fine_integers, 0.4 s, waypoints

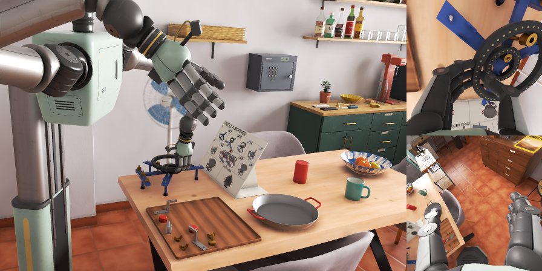R 497 -410 642, 79 9 -60, -4 -98 -19, 126, tips 0 -75 145, 23 74 147, 0 74 147, -23 74 147. L 310 467 120, -15 19 -97, -58 78 24, 11, tips 0 18 145, 23 -8 145, 0 -11 146, -23 -8 146. Base. Camera 538 -1171 789, -7 95 -29, 99 10 6
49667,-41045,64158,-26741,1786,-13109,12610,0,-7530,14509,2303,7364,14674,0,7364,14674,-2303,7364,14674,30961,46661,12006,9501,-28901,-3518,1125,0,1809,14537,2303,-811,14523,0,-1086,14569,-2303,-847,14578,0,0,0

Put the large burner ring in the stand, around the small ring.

49633,-41081,64166,-26728,1787,-13125,12610,0,-7528,14510,2303,7360,14675,0,7360,14675,-2303,7360,14675,31145,46566,11791,9688,-28974,-3540,55,0,-2091,11737,2303,687,13823,0,614,13969,-2303,869,13846,-1,-2,-2
